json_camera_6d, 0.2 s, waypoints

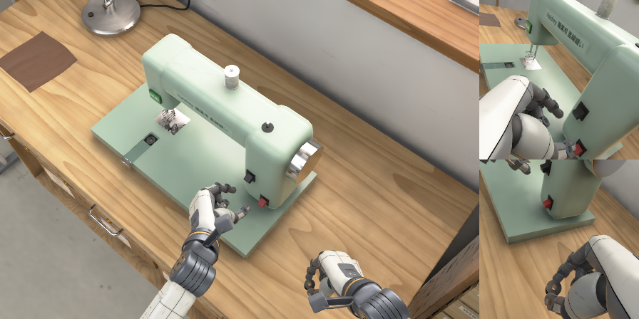R 141 243 1021, -34 48 81, -5 -87 50, 7, tips 15 31 124, 15 61 126, 6 44 68, -10 41 60, -21 40 55. L -4 80 1038, 66 -14 74, 59 70 -40, 18, tips 15 -24 124, 15 -70 126, 6 -43 75, -10 -40 66, -21 -39 59. Camera 1101, 0 -50 -87
{"right": {"position": [0.141, 0.243, 1.021], "rotation": [-0.938, -0.132, -0.320, -0.048, -0.865, 0.499], "gripper": 0.007, "thumb": [0.015, 0.031, 0.124], "index": [0.015, 0.061, 0.126], "middle": [0.006, 0.044, 0.068], "ring": [-0.010, 0.041, 0.060], "little": [-0.021, 0.040, 0.055]}, "left": {"position": [-0.004, 0.080, 1.038], "rotation": [0.465, -0.699, -0.544, 0.592, 0.702, -0.396], "gripper": 0.018, "thumb": [0.015, -0.024, 0.124], "index": [0.015, -0.070, 0.126], "middle": [0.006, -0.043, 0.075], "ring": [-0.010, -0.040, 0.066], "little": [-0.021, -0.039, 0.059]}}

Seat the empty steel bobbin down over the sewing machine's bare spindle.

{"right": {"position": [0.136, 0.198, 0.987], "rotation": [-0.939, -0.146, -0.311, -0.031, -0.866, 0.500], "gripper": 0.000, "thumb": [0.016, 0.038, 0.122], "index": [0.016, 0.055, 0.124], "middle": [0.006, 0.044, 0.067], "ring": [-0.010, 0.041, 0.060], "little": [-0.021, 0.040, 0.054]}, "left": {"position": [-0.004, 0.080, 1.038], "rotation": [0.465, -0.699, -0.544, 0.592, 0.702, -0.396], "gripper": 0.018, "thumb": [0.015, -0.023, 0.124], "index": [0.015, -0.071, 0.125], "middle": [0.007, -0.044, 0.074], "ring": [-0.010, -0.040, 0.065], "little": [-0.020, -0.039, 0.060]}}
